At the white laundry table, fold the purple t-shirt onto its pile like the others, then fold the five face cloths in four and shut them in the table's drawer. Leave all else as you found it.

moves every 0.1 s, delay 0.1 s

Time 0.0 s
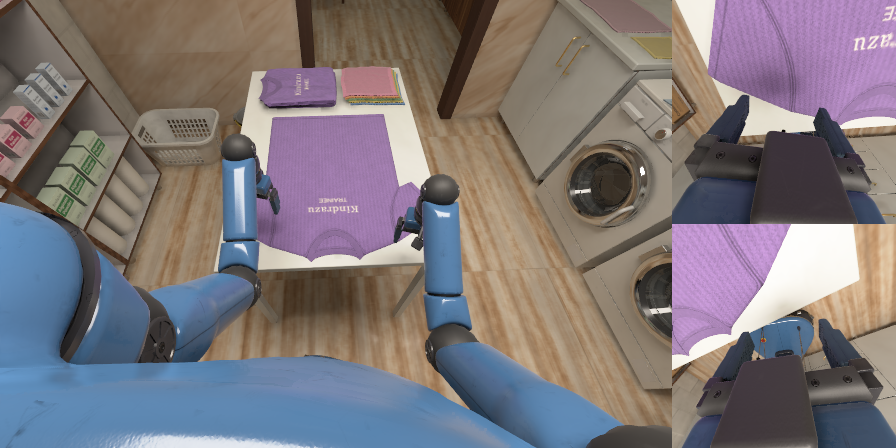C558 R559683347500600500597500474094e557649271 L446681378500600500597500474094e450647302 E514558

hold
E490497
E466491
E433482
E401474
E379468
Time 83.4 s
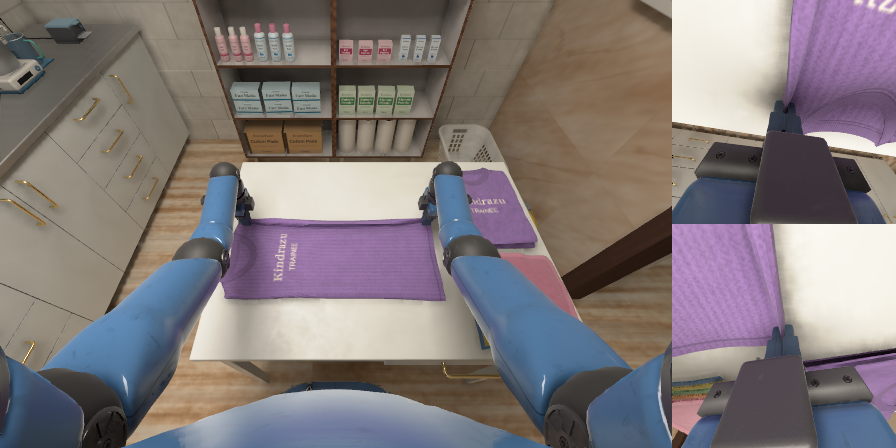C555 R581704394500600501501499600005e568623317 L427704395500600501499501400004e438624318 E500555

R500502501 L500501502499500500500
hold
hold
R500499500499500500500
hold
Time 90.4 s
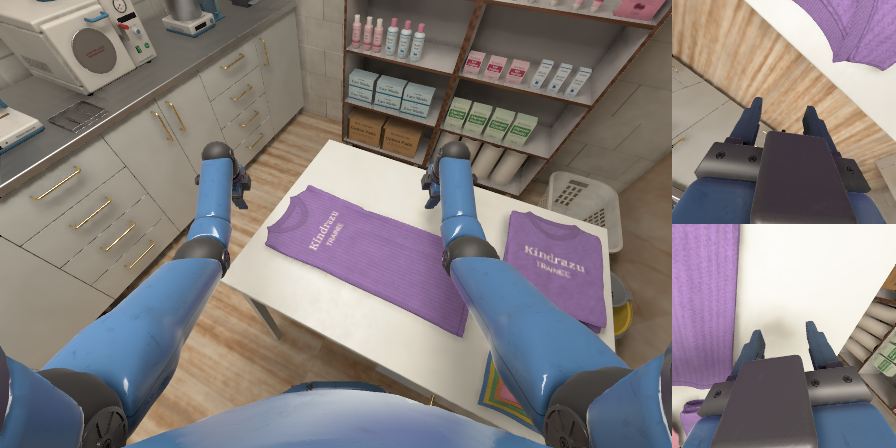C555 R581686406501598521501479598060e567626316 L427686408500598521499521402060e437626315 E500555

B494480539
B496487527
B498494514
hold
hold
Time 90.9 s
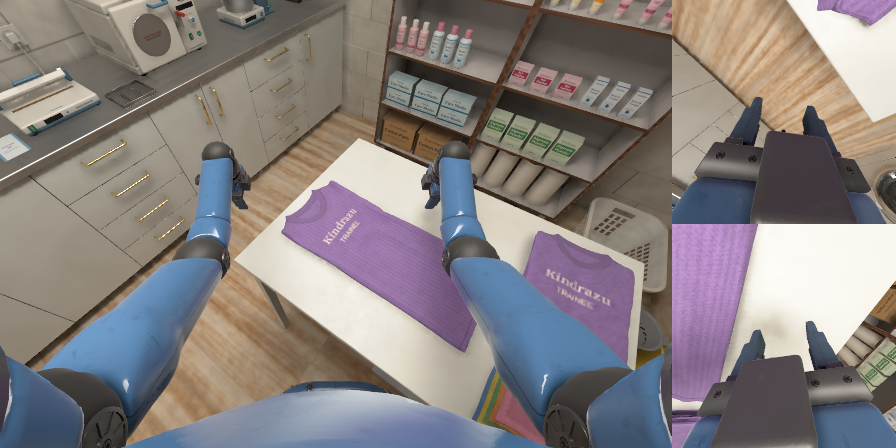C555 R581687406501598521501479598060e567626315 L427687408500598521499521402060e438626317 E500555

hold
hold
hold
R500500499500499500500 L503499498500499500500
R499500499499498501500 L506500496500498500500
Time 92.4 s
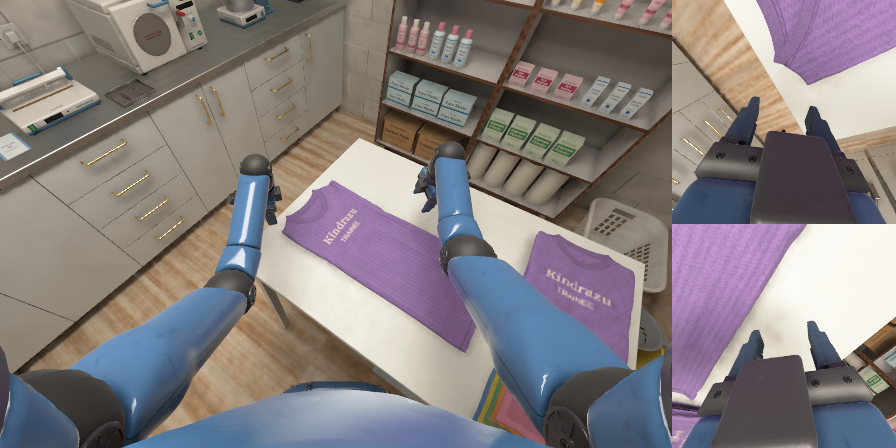C555 R575688403496599514473486595064e565625316 L455688390496599514527515405067e453640302 E500555

R490503495498487499500 L544503473497487499500
R490503495497487499500 L545503473497487498503
R490503495497487499500 L546503472497487498500
R490504495497487499503 L546503472497487498500
R490504495498487498500 L545504472498487498500
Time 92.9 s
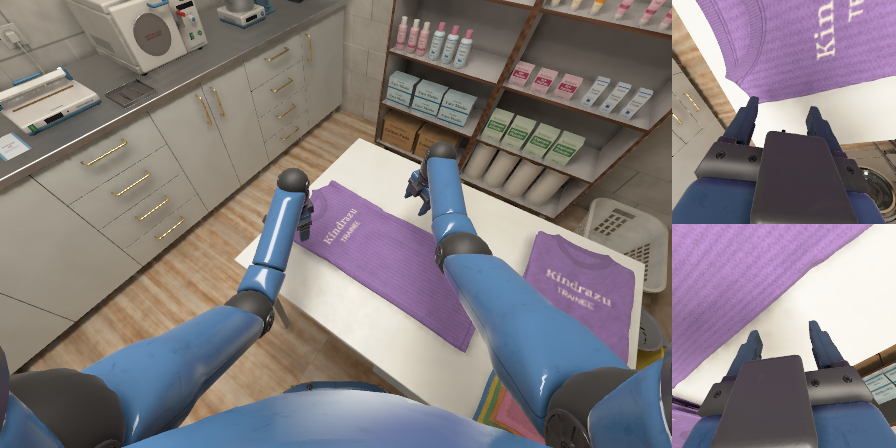C555 R569690401495600508450491586072e563624317 L480690375495600508550509414070e462644294 E500555

R490503495498488498500 L544504473498488498503
R490504494498488498500 L543504473497488498500
R491504495498488499503 L541503475498488498500
R491504496498489499500 L539504476498489498500
R492504496499490498500 L537505478498490498500
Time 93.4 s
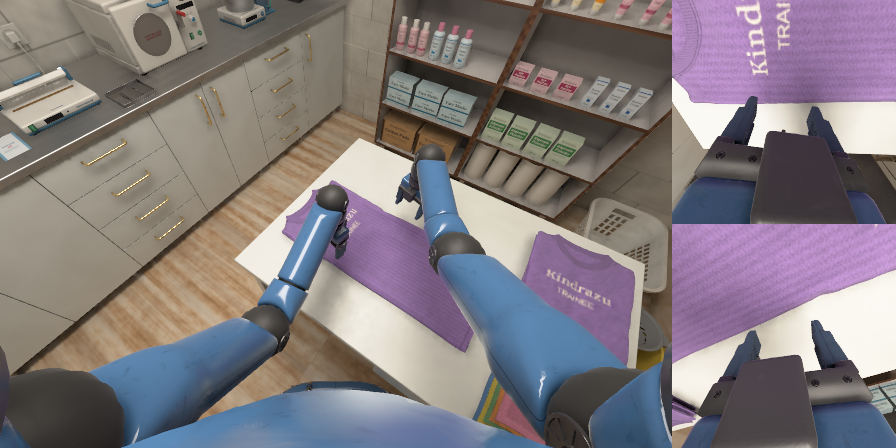C555 R564692398497600503431496572074e560624317 L503692360497600503569505428073e469646288 E500555

R493504496499491498500 L533505480498491498500
R494504497499493499500 L530504481499493498503
R495504498499494499500 L525504484499494498500
R496505497499495499500 L521505486499495499500
R497505498499496499500 L516505489499496499500
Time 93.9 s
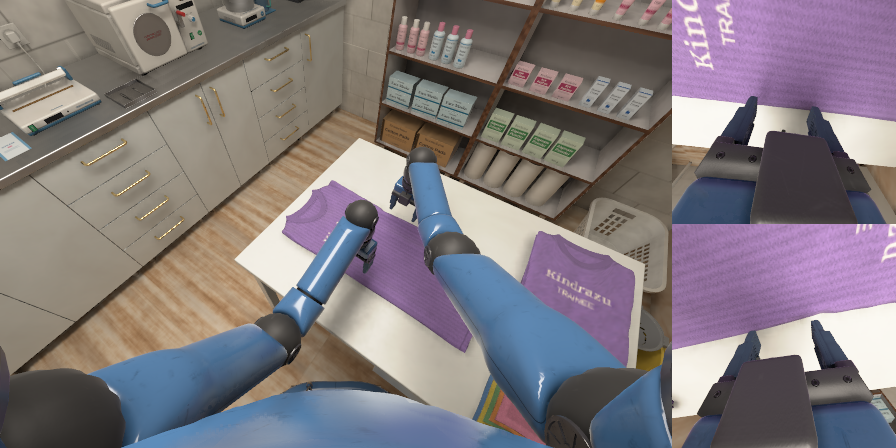C555 R560695397499600500421499561074e558624317 L519695350499600500579501439073e474646285 E500555

R498506499 L512505492
R500506499500499500500 L508506495500499500500
R501507499 L505507497
R503509498 L504508497
R504509497 L504510497
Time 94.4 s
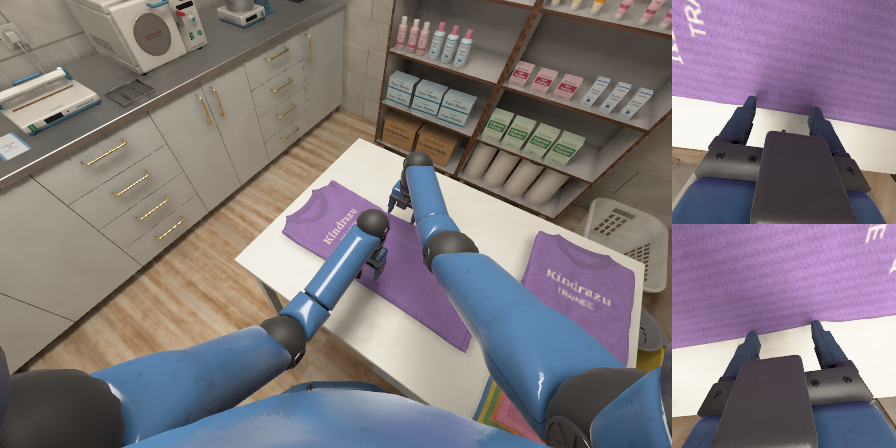C555 R560699396500600500419500559074e558624318 L525698346499600500581500442076e476646284 E500555

R504510497 L504511497
R504511497 L503510498
R503509498 L501510499
R502508498 L501508499
R501507499 L500507499
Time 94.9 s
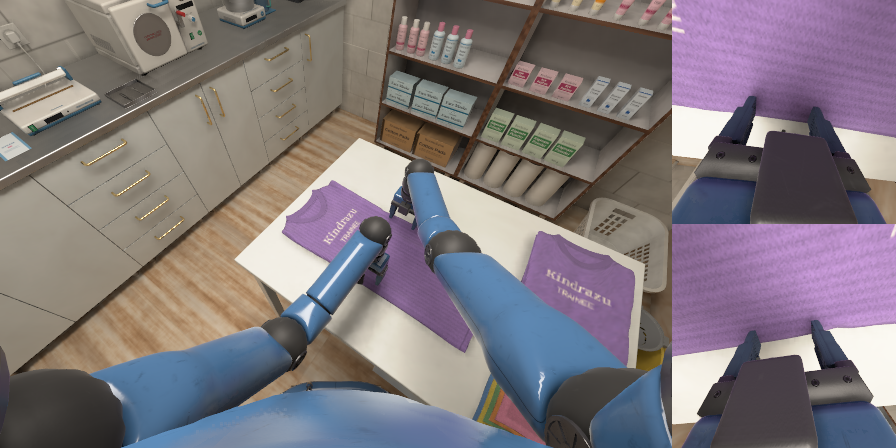C555 R562704394500600500419500559074e559624318 L526704345499600500581500441076e476646283 E500555

R500506500 L500506500
R500504500 L500505500
R500504500 L500504500
R500504499 L500503500
R500502500
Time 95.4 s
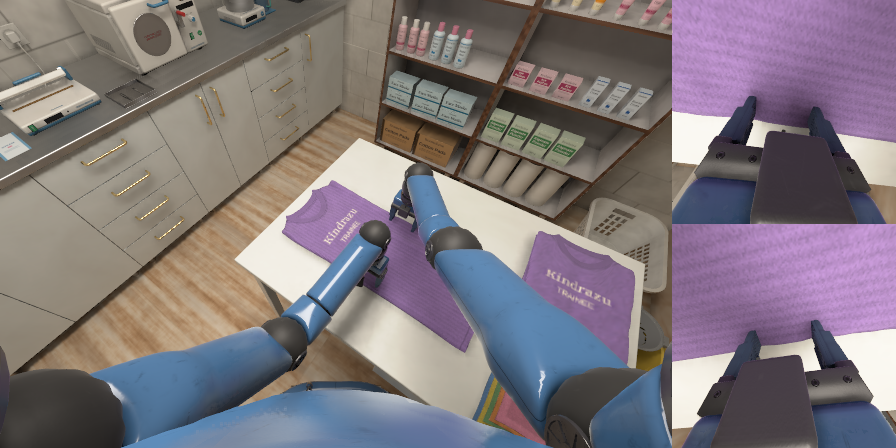C555 R562707394500600500419500559074e559622319 L526707345499600500581500441076e476646283 E500555

hold
hold
L500501500
hold
hold
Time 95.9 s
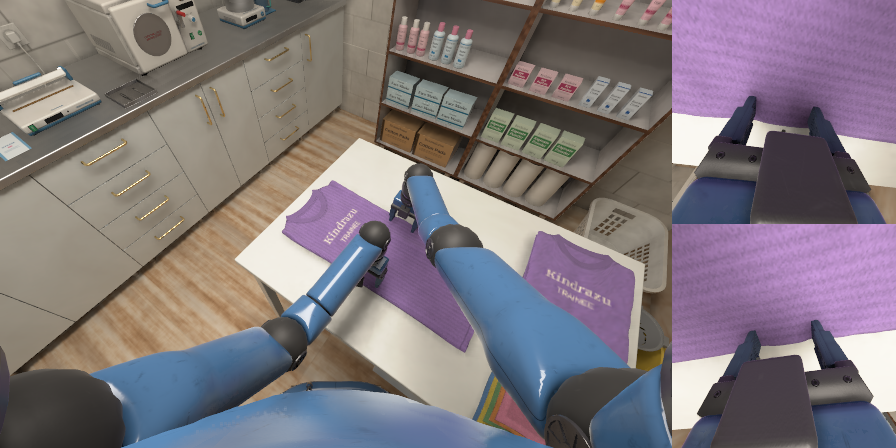C555 R562708394500600500419500559074e559621320 L526708345500600500581500441076e476646283 E500555

hold
R500501500500500500493 L500501500500500500492
R500502500
hold
R500501500500500500504
L500501500
hold
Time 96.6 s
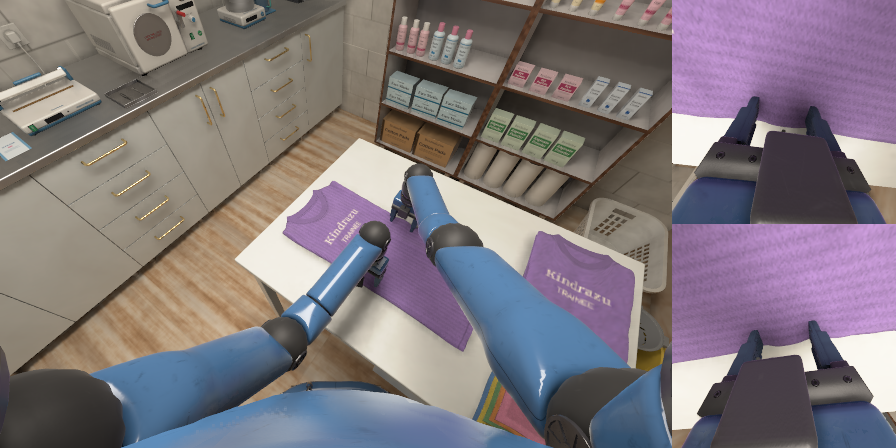C555 R562708395500600500419500559068e559621320 L527708345500600500581500441068e476646283 E500555

R500501499500500500497
hold
R500501500500500500509
R500501500500500500490
hold
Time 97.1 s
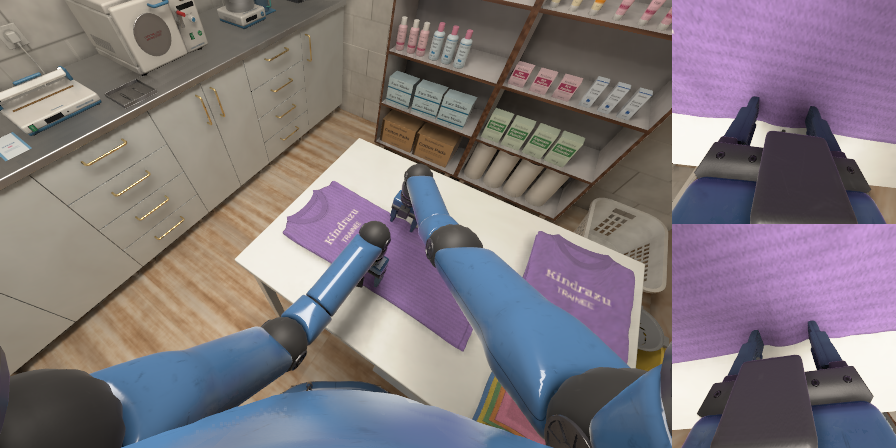C555 R562708395500600500419500559066e559621320 L527708345500600500581500441068e476646283 E500555

hold
hold
hold
R500501500500500500510
hold
hold
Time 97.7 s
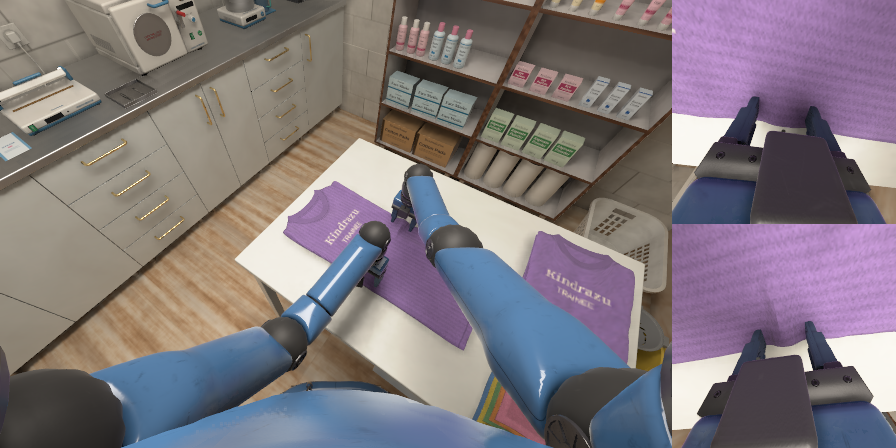C555 R562708395500600500419500559058e559621320 L527708345500600500581500441068e476646283 E500555

hold
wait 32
R500501500500500500491 L500501500500500500490
hold
hold
hold
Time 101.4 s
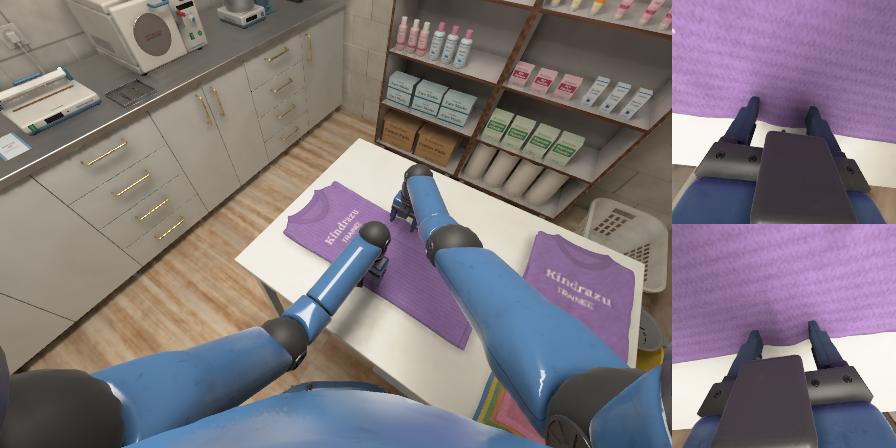C555 R562708395500600500419500559059e559621320 L527708345500600500581500441065e476646283 E500555

hold
hold
R500501500500500500492 L500501500500500500492
hold
R500502500500500500497
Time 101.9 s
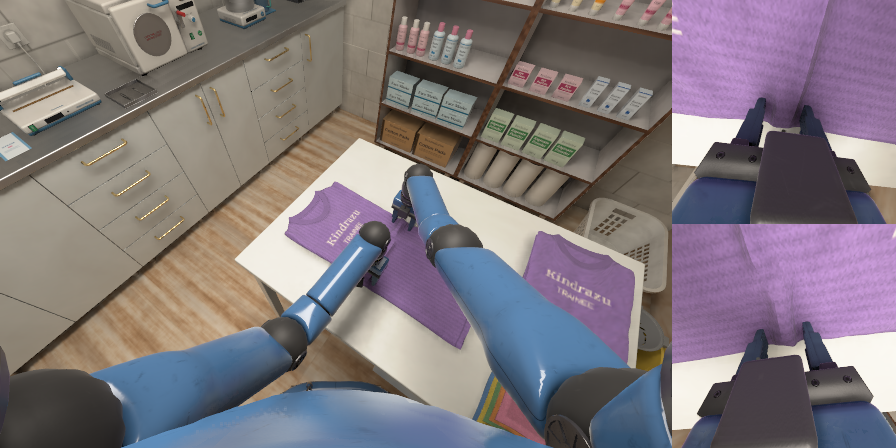C555 R562708395500600500419500559051e559621320 L527708345500600500581500441051e476646283 E500555

hold
hold
R500501500500500500494 L500501500500500500492
hold
R500502500500500500497 L500501500500500500497
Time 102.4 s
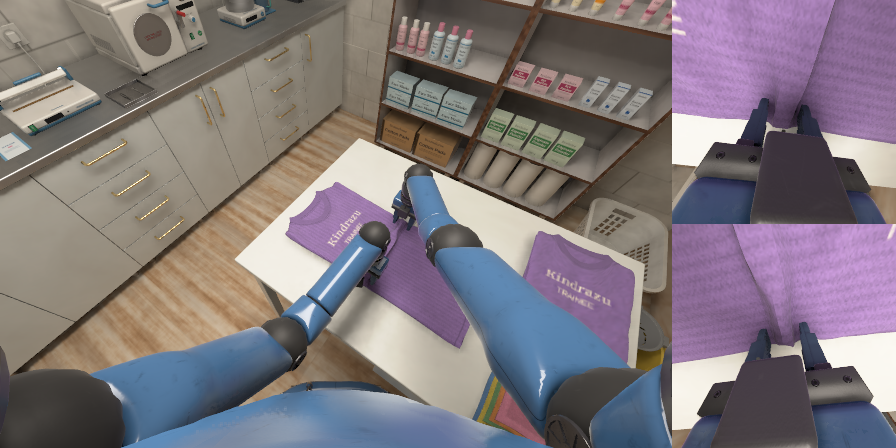C555 R562708395500600500419500559043e559621320 L527708345500600500581500441043e476646283 E500555

hold
hold
R500501500500500500493 L500501500500500500493
hold
hold
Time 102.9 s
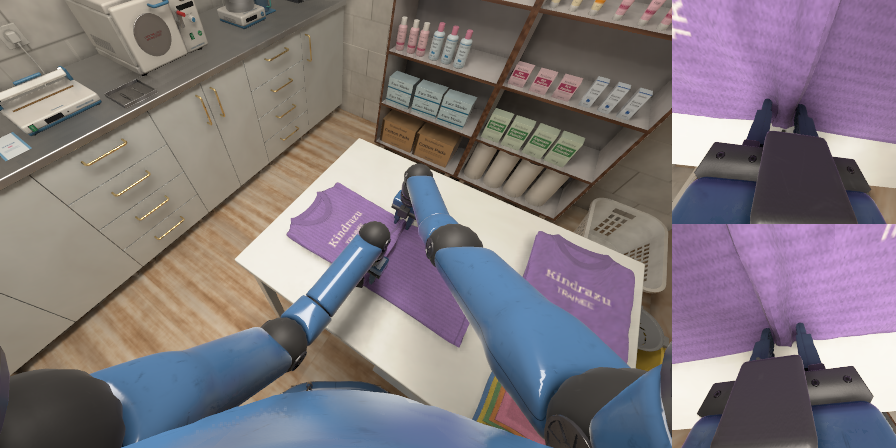C555 R562708395500600500419500559034e559621320 L527708345500600500581500441034e476646283 E500555

hold
R500502500500500500492 L500501500500500500492
hold
L500501500500500500497
hold
R500502500500500500490 L500501500500500500493
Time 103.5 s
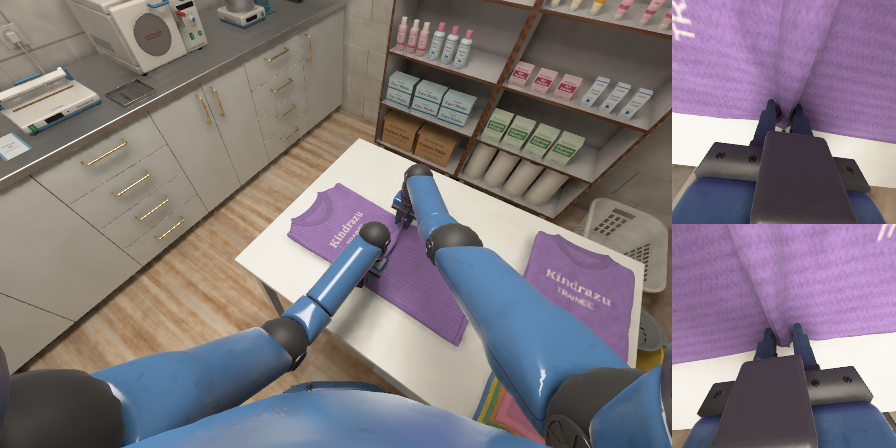C555 R562708395500600500419500559027e559621320 L527708345500600500581500441024e476646283 E500555

hold
hold
hold
R500502499500500500491 L499501501499500500491
hold
L500502500500500500500
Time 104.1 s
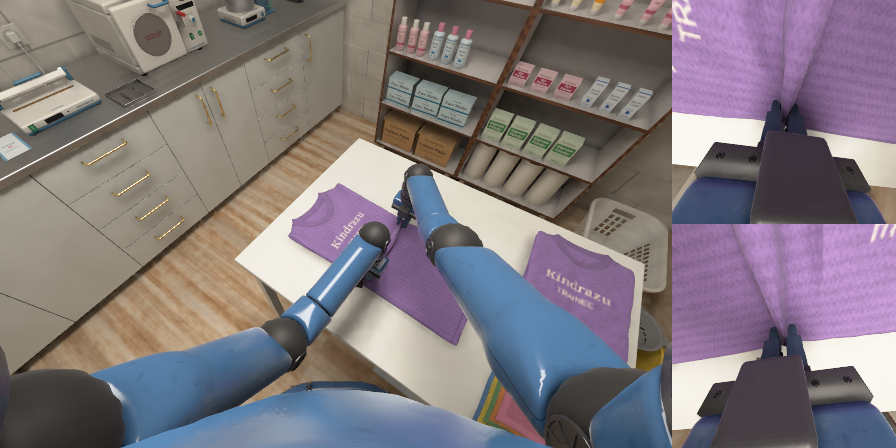C555 R562708395500600500419500559011e559622320 L526708345500600500581500441010e476646284 E500555

hold
R500503500500500500495 L500502500500500500495
L500502500500500500495
R500503499499500500495
R500503499499500500495
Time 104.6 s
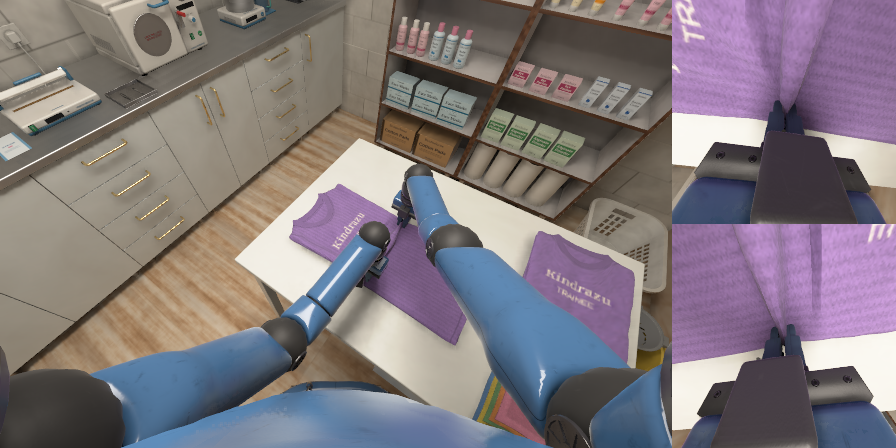C555 R562708395500600500419500559009e559621320 L527708345500600500581500441007e476646284 E500555

hold
hold
hold
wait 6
R501500499 L500499501
R501497500500500500500 L500496501
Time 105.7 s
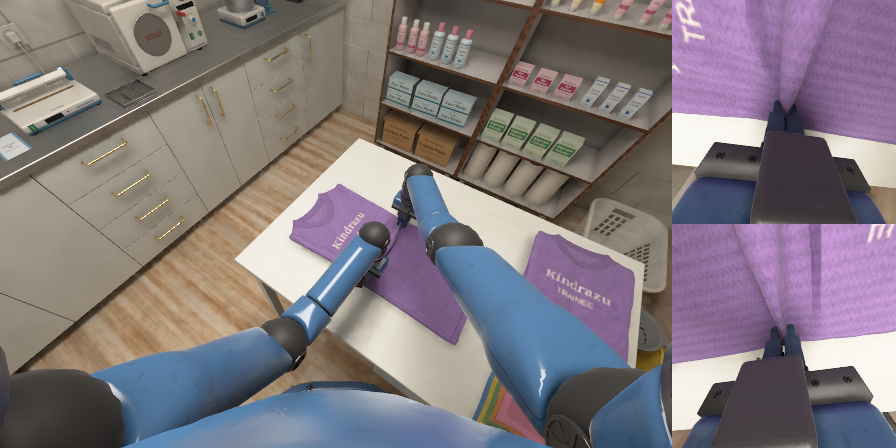C555 R562707395500600500419500559009e559621320 L527708345500600500581500442007e476646283 E500555

R501492500 L500491501500501501500
R502487500500501500500 L500487501
R502483500 L500482501
R502479501501501501500 L500479502501501501500
R502477500501501501500 L500477503501502501500
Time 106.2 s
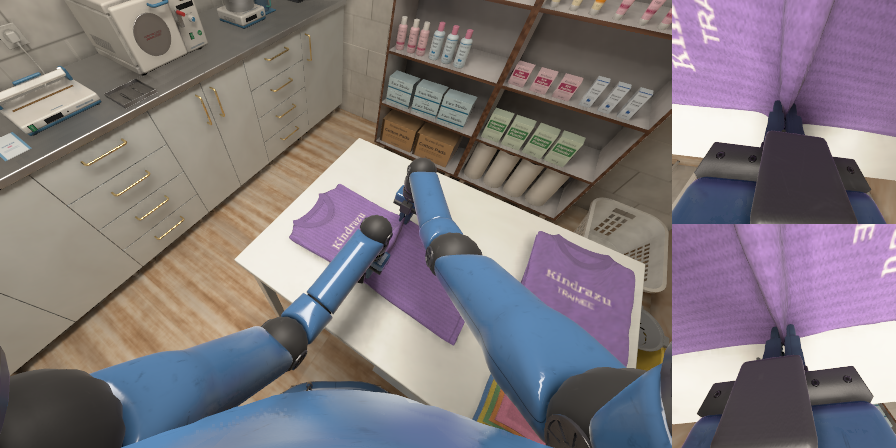C555 R563700395499600501420498560009e559626316 L526700346499600501580501441007e477645284 E500555

R503476501501502501500 L500476503501502501500
R503476501 L500476503501502501500
R503476501500502501500 L500477502
R503478501501502502500 L500478503501501502500
R503479501501502502500 L500479503501502502500
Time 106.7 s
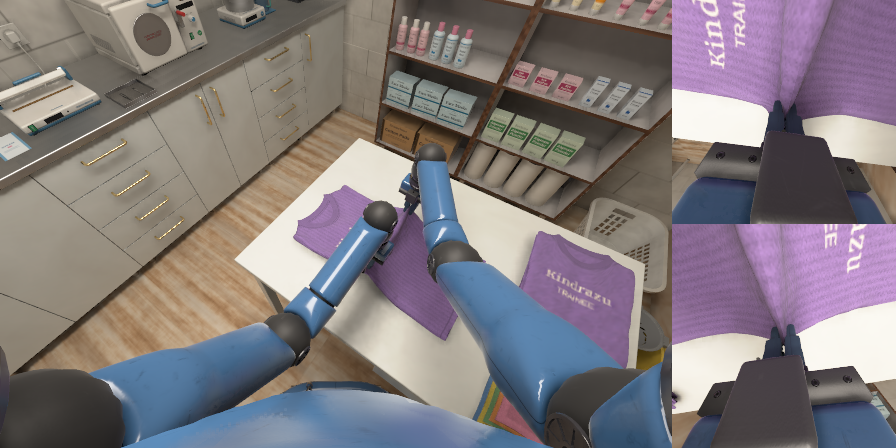C555 R565687395496600503422495562009e561628314 L526687347497600503579504438007e479644285 E500555

R503480500502502502500 L500480503502503503500
R504481500503503503500 L500481504503503504500
R505482500503504505500 L500481505504504505500
R506482500504504506500 L499481506504504506500
R506482500506505506500 L498482506505505507500
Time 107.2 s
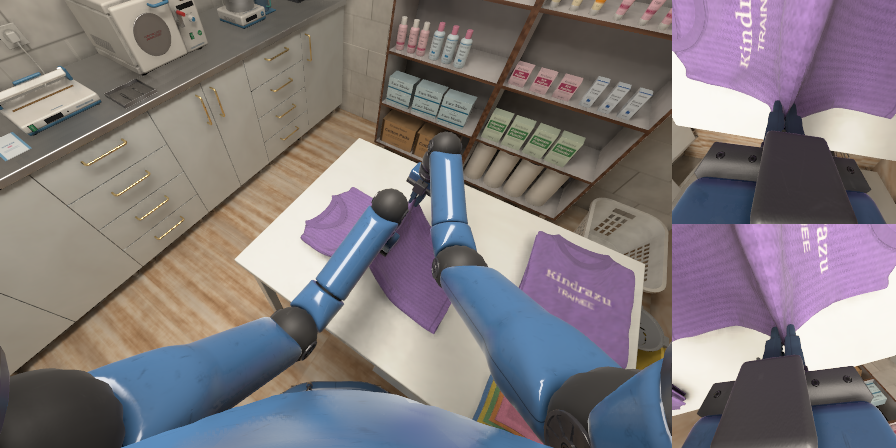C555 R567677395490599509426486566009e563630312 L526676350489599509574514434007e482641287 E500555

R507482500507506507500 L498482507507506507500
R507482499507506508500 L498482507507506507500
R507481498507506507500 L498481507507506507500
R506482498506506507500 L498482508507506507500
R506482498506506506500 L498482508507506506500
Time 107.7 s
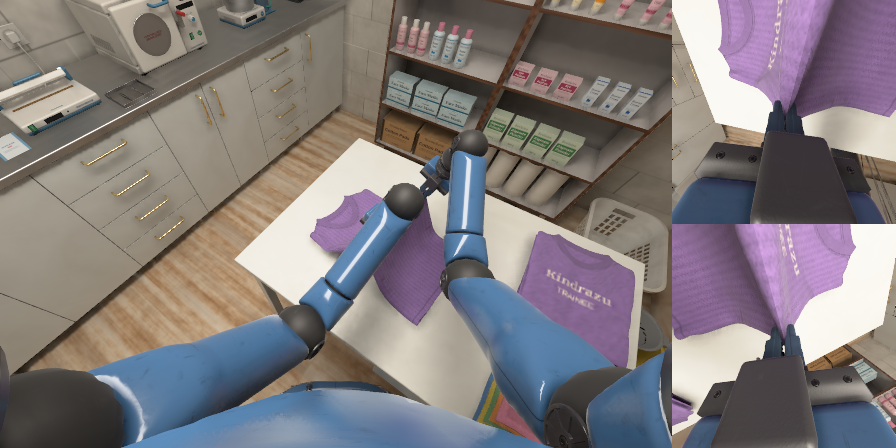C555 R571667395479595523437468571008e568634306 L525667354479595523563532429007e486640287 E500555

R506482498506506505500 L497482508506506505500
R506482497506506505500 L497482508506506505500
R506482497506507505500 L498482508506507505500
R506482497505507504500 L498481508505507504500
R506482497505507504500 L498482509505507504500
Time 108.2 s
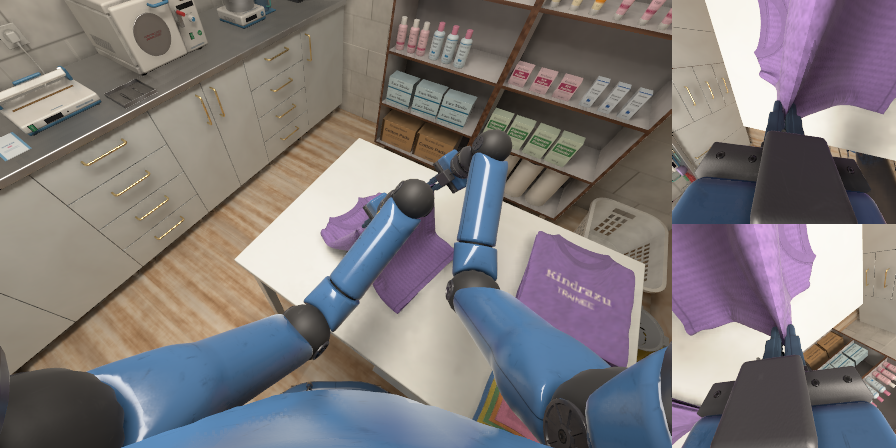C555 R574657393475590537449456573008e570638302 L524657359474590536551544426007e488639287 E500555

R506482496505508504500 L497482509506507504500
R506482496505508503500 L497482509506508503500
R506481496505508503500 L498482510505508503500
R506481496506508503500 L498481510505508503500
R506481496506508503500 L498481510506508503500
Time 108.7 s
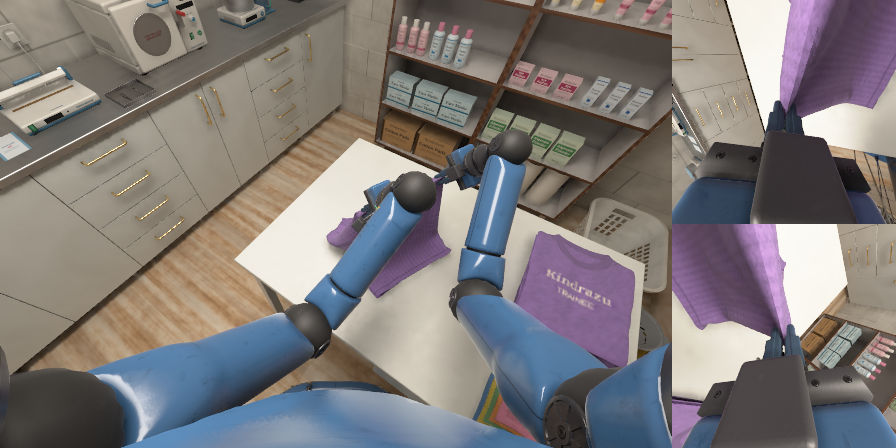C555 R578647391476584549463445575008e571640298 L523647364476584549537555425007e488638288 E500555

R506481496506508503500 L498481511506508503500
R506480495506508503500 L499480511506508503500
R506480494506509503500 L499479512506509502500
R506479494506509502500 L499479513507509502500
R505479495506509502500 L500479513507509502500
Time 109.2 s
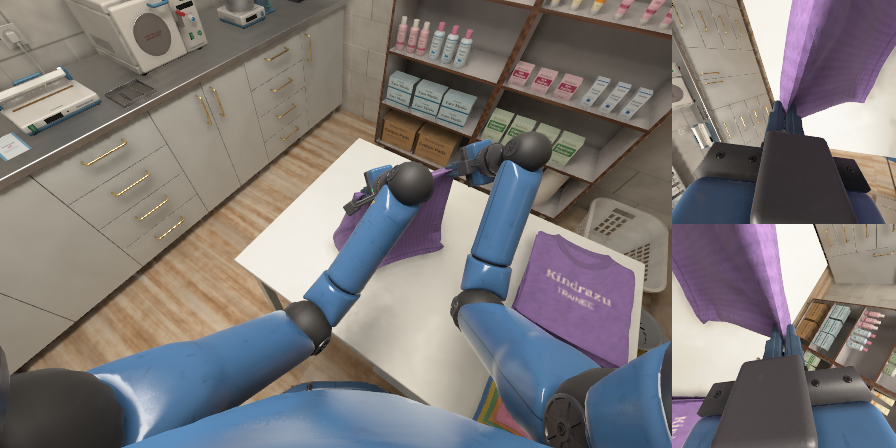C555 R581636388481576562477436573008e572643294 L522636371481576562522565427006e488638289 E500555

R505479495506509502500 L500479513506509502500
R505480496506508502500 L500480512506508502500
R504481497506508502500 L501481511507507501500
R504481497506507501500 L502481511507507501500
R504481497507506501500 L502480511506507501500
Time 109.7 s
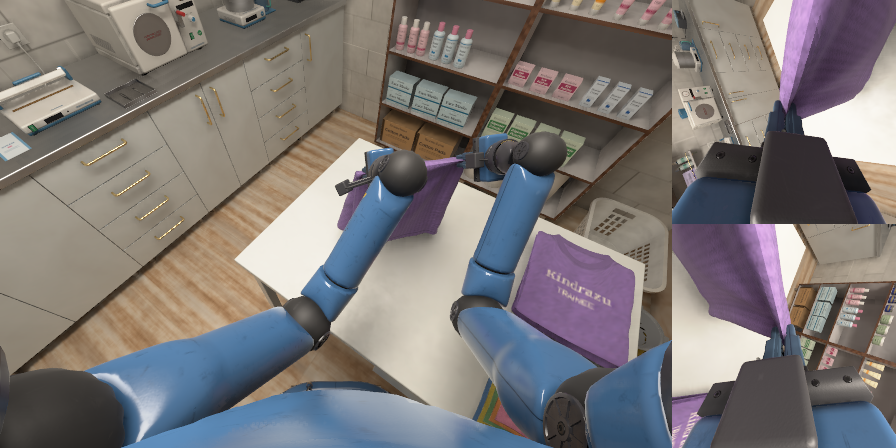C555 R583625386490568572490427568008e572644293 L523625378489568573510573433006e488637291 E500555

R504480498507506501500 L503479510507506501500
R504479498507507501500 L503480510508506501500
R504479498508506501500 L502480510507506501500
R503481498507505501500 L502481510507506500500
R503483499506505500500 L502483509507505500500
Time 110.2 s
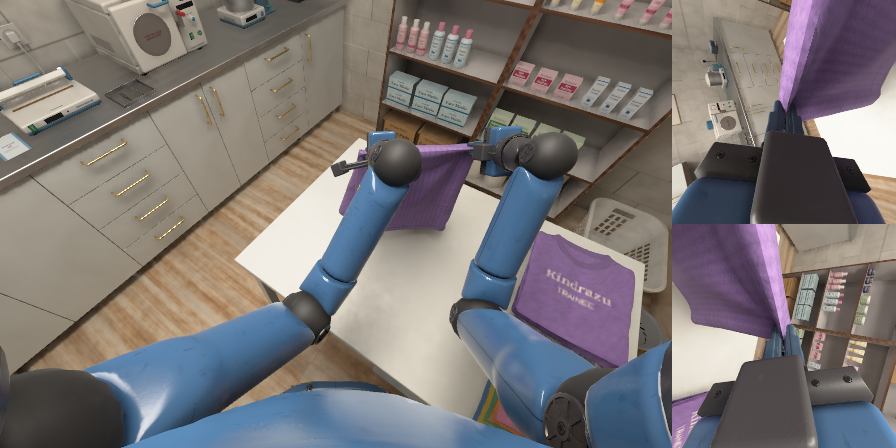C555 R586614385497558581498419558008e571644292 L525614384498558581502581442006e488635293 E500555

R502486500506504500500 L502486507505504500500
R502490500504503500500 L502489505504503500500
R501493499503502500500 L501493503
L500497501
R500499500
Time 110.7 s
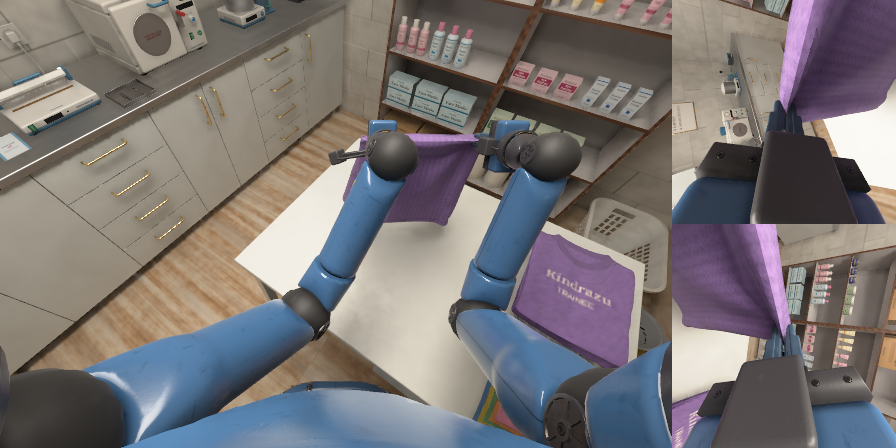C555 R586610385501553585501415553008e571644292 L526610386501553585499585447006e488635294 E500555

hold
hold
hold
R500499499
hold
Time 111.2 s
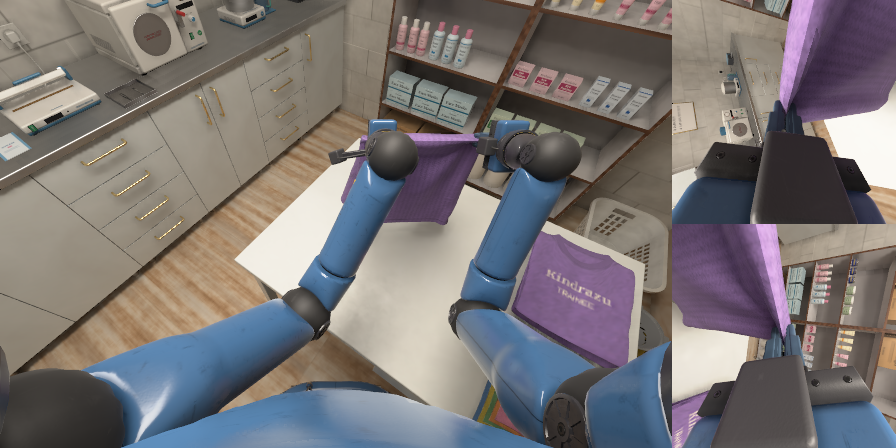C555 R586610385501553585501415553008e571644292 L526610386501553585499585447006e488635294 E500555

hold
R499499500
hold
R500499500
hold
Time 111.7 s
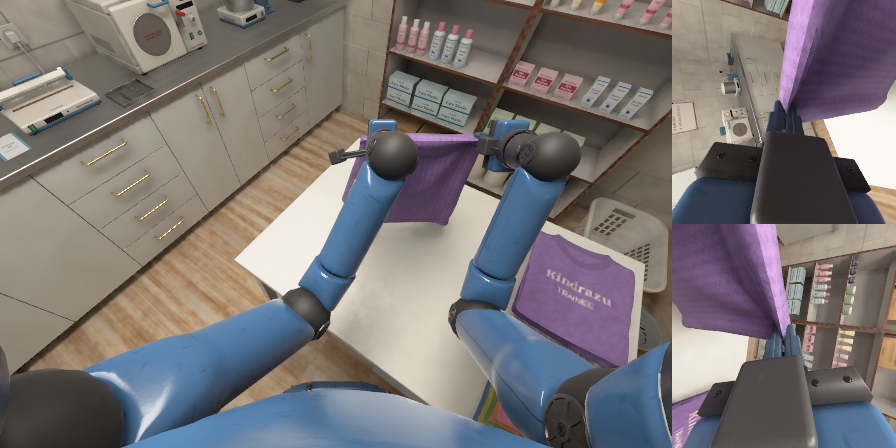C555 R586610385501553585501415553008e571644292 L526610386501553585499585447006e488635294 E500555

hold
B500500498
B499497490
B496493478
B493488465
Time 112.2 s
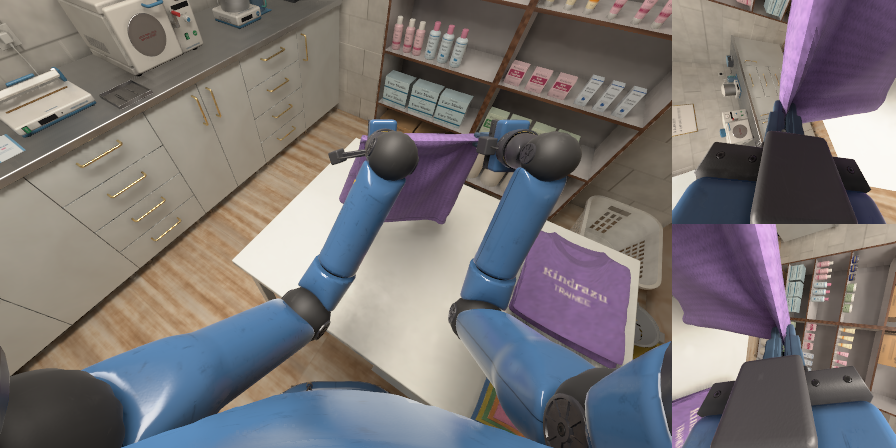C555 R587609385502553585500415553008e572644292 L526610386501553585500585447006e489635293 E500555

B491485453
L504498497 B490481443
B488479435
B487478430
B486477427
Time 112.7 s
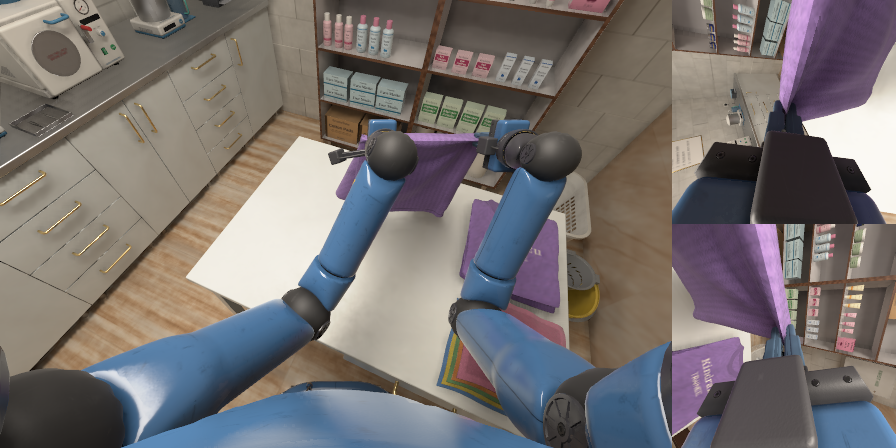C555 R586610385501553585501415553008e567644294 L525610386501553585499585447006e484635294 E500555

B486477426
B487477428
B488479432
B489481438
B490484447
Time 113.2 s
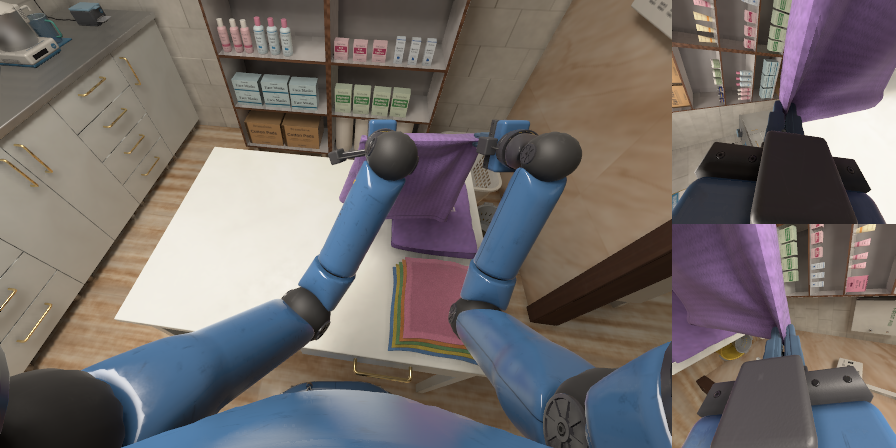C555 R586610385501553585501415553008e570644292 L525610386501553585499585447006e487635294 E500555

B492486458
B495490470
B498495483
hold
hold
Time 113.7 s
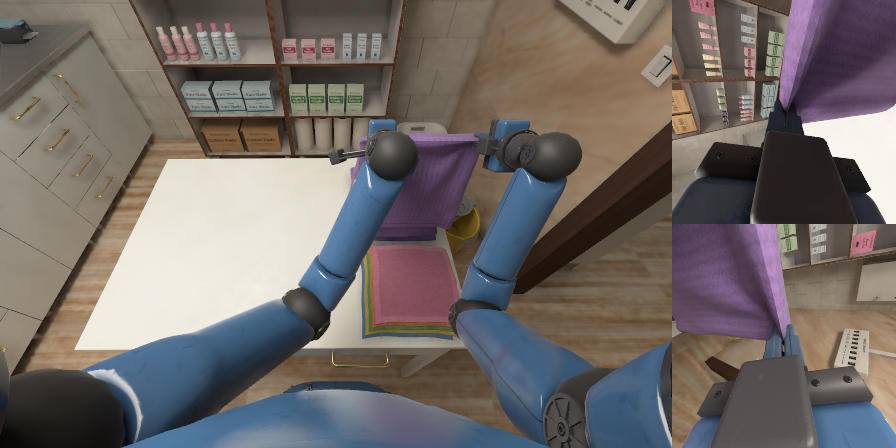C555 R586610385501553585501415553008e570644293 L525609387501553585499585447006e487635294 E500555

hold
hold
hold
hold
hold
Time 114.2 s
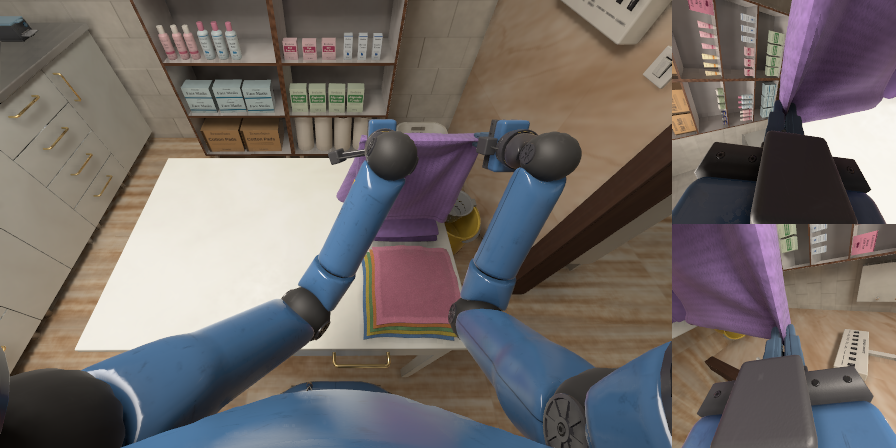C555 R586610385501553585501415553008e571644292 L525610386501553585499585447006e487635294 E500555

hold
hold
hold
hold
R500499499 L500499499 B500499500
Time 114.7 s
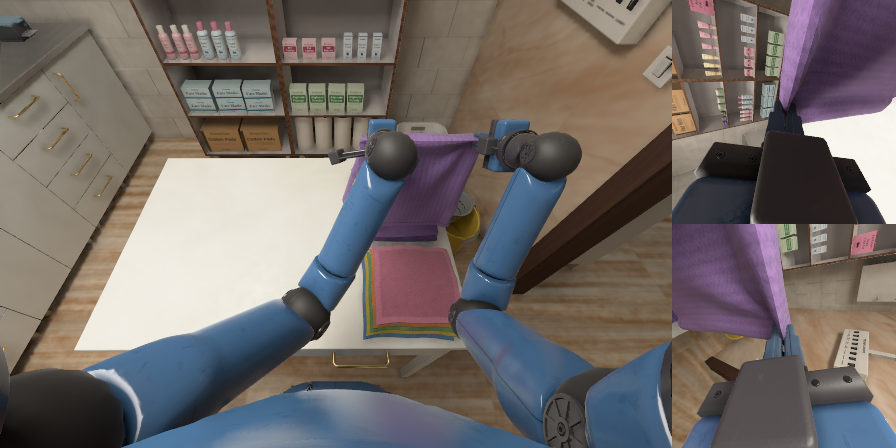C555 R586610385501553585500415553008e571644292 L525610386501553585499585447006e488635294 E500555

R499499499 L499499499 B500498500
R497500499 L497500499 B500497500
R496500500 L495500500 B500496500
R494499500 L494499500 B500494500
R494499499 L494499499 B500493500
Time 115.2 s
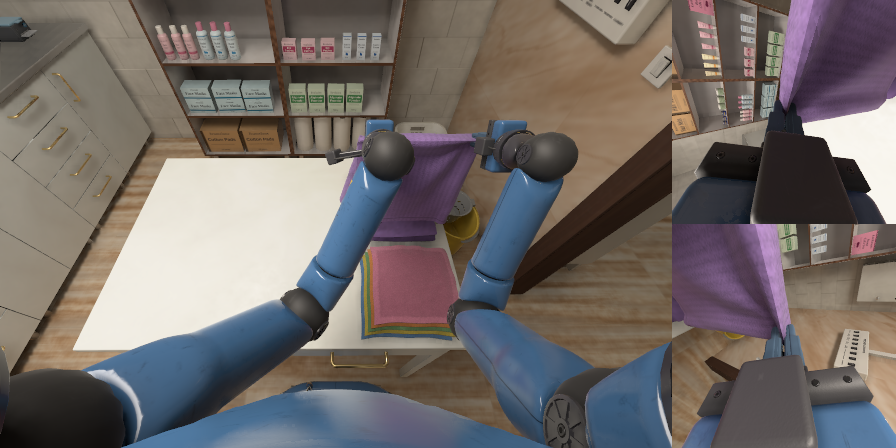C555 R585609385501553585500415553008e570644292 L523610386501553585499585447006e487635294 E500555

R493500498 L494499499 B501492500
R492500499 L493499499 B501492500
R491500499 L491500499 B500490501
R490500499 L489500499 B500489501
R488499498 L488499499 B501488500
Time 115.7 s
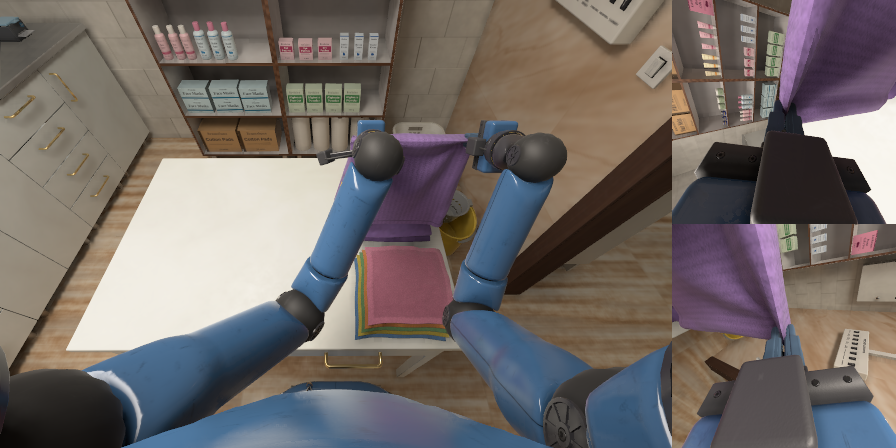C555 R580610385501553585500415553008e568645292 L519610386501553585499585447006e484637293 E500555

R488499498 L488499499 B501488500
R488500499 L488500499 B501487500
R487500500 L487500499 B501486501
R486499499 L486499499 B501485501
R485499499 L485499499 B500485501
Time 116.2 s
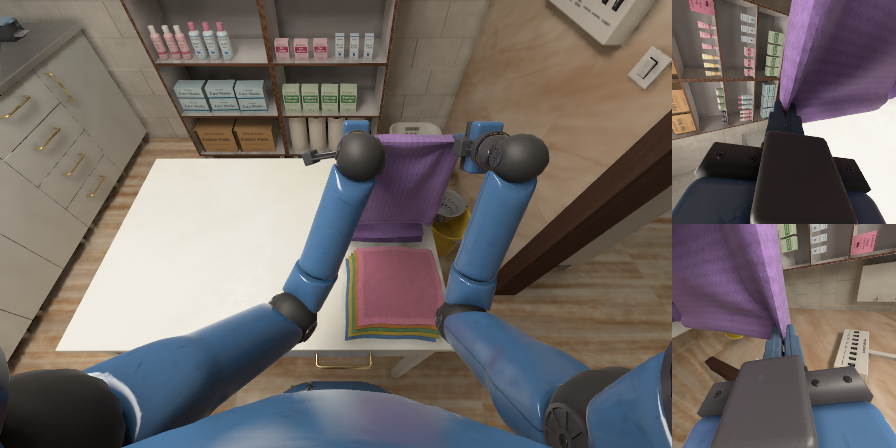C555 R572610385501553585500415553008e564645292 L512610386501553585499585447006e480639293 E500555

R486499498 L485500498 B500484500
R485499498 L485499498 B501484500
R485499498 L485499498 B501484500
R484499499 L484500499 B501484501
R484500499 L484500500 B501483501
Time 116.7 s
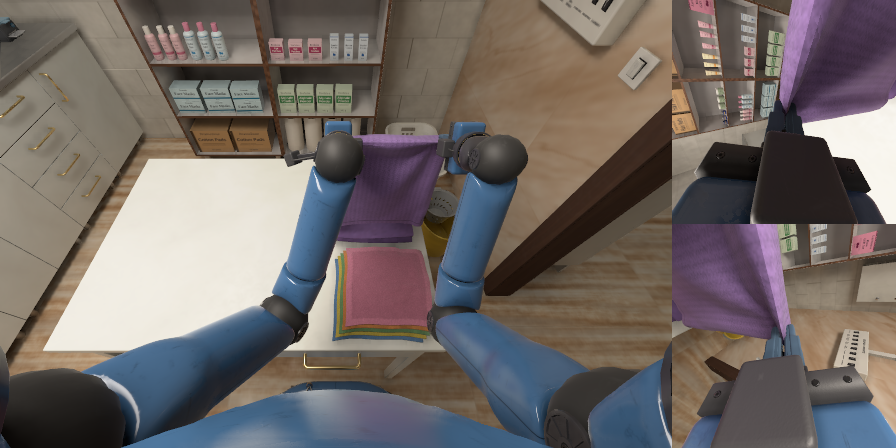C555 R564609384501553585501415553008e559646291 L503610385501553585499585447006e476641293 E500555

R484500499 L484499499 B501483501
R485499499 L484499499 B501483500
R485499498 L485499498 B501484500
R485499498 L485500498 B500484500
R484500499 L485500499 B500484501
